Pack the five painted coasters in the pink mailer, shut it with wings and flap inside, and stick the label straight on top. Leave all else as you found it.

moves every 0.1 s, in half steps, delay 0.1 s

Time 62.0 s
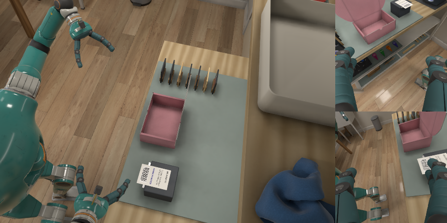C558 R463699310511551585594522475126t500425646i512574647m488574647e428722216 L436700439553558438421507439126t500575645i512426647m488426647e362727471

hold
R500494500e497490497 L500494500e513504500
R498478501e493468492 L498478501e531502499
R498460501499500498500e488446489 L497460499499500498500e541492497
R498448501e489436491 L499450498e544478499
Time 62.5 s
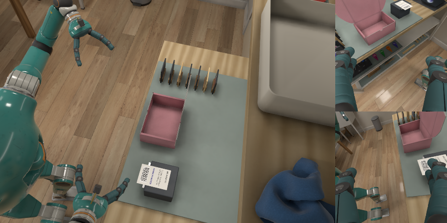C558 R462694310511551585595521475126t500425646i512574647m488574647e426716215 L436695439553558438421508439126t500575645i512426647m488426647e367726471

R499446498e490438495 L500448500e540470500
R499452498500500500500e491444497 L500452500e531468499
R500460500e487450498 L500460500e526470496
R503472501e482458497 L502470499e520476491
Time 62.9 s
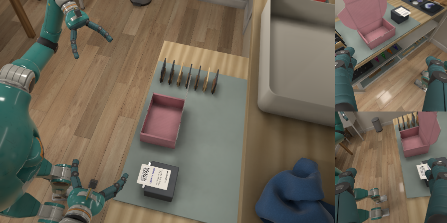C558 R462682310511551585595520475126t500425646i512574647m488574647e424703214 L436684439553558438421508439126t500575645i512426647m488426647e375720470

R504488501501500502500e482472497 L504486499501500502500e518488490
R502502499 Le515496493
hold
R500500500500500500500
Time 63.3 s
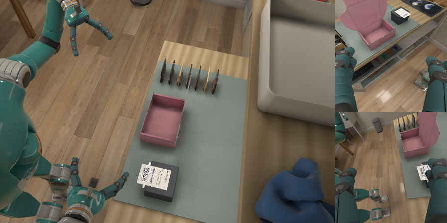C558 R463682310511551585594522475126t500425646i512574647m488574647e422700213 L436683439553558438421507439126t500575645i512426647m488426647e377719469

hold
Rt500501500i500499500m500499500 Lt500499500i500501500m500501500
R504506486501506497500t500509500i500491500m500491500 L507498483499512504500t500491500i500509500m500509500e500482506
R511520467505516496500t500512500i500488500m500488500 L519494454499532509500t500488500i500512500m500512500e515462514
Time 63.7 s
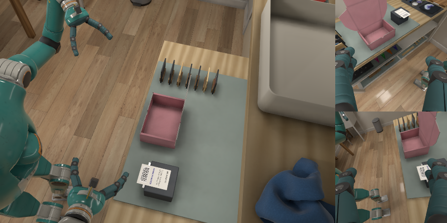C558 R463683309512550585594521474126t500428646i512571647m488571647e421700213 L437683437550559436419506442126t500572646i512429647m488429647e377717469

R517532453510522491500t500511499i500489499m500489499 L526492431497550518500t500489500i500511500m500511500
R520540450514526483500t500508499i500490499m500490499 L528492418498560526500t500492500i500511500m500511500
R517540453512524477500t500506500i500489500m500489500 L526492416495560531500t500493500i500511500m500511500
R511538457511522474500t500506500i500488500m500488500 L519494422494554533500t500494500i500511500m500511500
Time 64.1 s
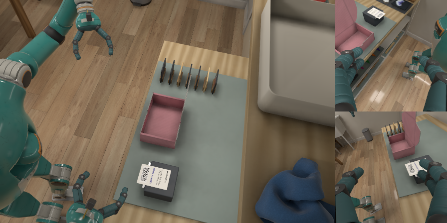C558 R468691298535539585590511457095t500442646i512554647m488554647e405709205 L442681418503562422402486485095t500558646i512446647m488446647e389703472

R509534455507520470500t500506500i500488500m500488500 L516496430493546538500t500494500i500511500m500511500e551410503
R504532455502518468500t500507500i500488500m500488500 L511498436494534540500t500494500i500511500m500511500
R500532454500516468500t500508500i500488500m500488500 L511500442492522542500t500493500i500511500m500511500
R495528451496516468500t500509500i500488500m500488500 L510502446492512549500t500492500i500511500m500511500e557474482
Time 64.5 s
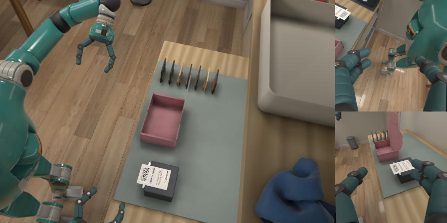C558 R469697289552529581585494447075t500449646i512541647m488541647e388721204 L443680406470555422408461508077t500552646i512457647m488457647e399685472

R490526449490514469500t500509500i500488500m500488500e423544508 L511504448497508558500t500491500i500512500m500512500e567504479
R487526445487514471500t500509500i500488500m500488500 L512506446502506566500t500491500i500512500m500512500
R481528439483510474500t500509500i500488500m500488500 L519512440515504581500t500491500i500512500m500512500
R472520431478508476500t500511500i500489500m500489500 L521510435531502591500t500490500i500513500m500513500
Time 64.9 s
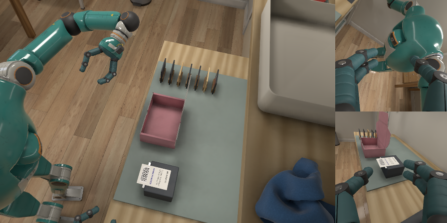C558 R466703277565523572575471441050t500460646i512527647m488527647e371729206 L445681395443535426439421509053t500541646i512471647m488471647e415688465

R467522429472504486500t500512500i500495500m500495500 L528518435548500592500t500488500i500512500m500512500
R463520430471500495500t500512500i500496500m500496500 L531522438561496586500t500488500i500506500m500506500
R462516432471496507500t500512500 L533524445571488578500t500487499i500505499m500505499
R459514435473492519500t500506498i500493498m500493498 L533526452579480569500t500487499e542476468
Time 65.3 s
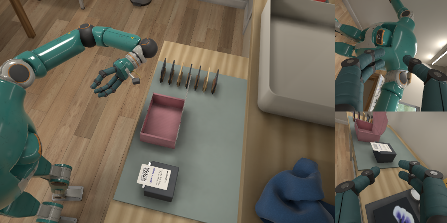C558 R457708259566537565575456450027t500476646i512520647m488520647e357726205 L452685380427523436505408462026t500525646i512482647m488482647e431690454

R460512441476490531500t500503500i500499500m500499500 L533530460583470562500t500493498i500508498m500508498e524464482
R464510444481490540500t500507498i500496499m500496499 L534534468585460555500t500497500i500501500m500501500
R467508450486490548500t500514495i500491497m500491497 L534538481582448545500t500495498i500503499m500503499
R472508457492492553500t500500501i500502501m500502501 L532542490579440538500t500486495i500508497m500508497
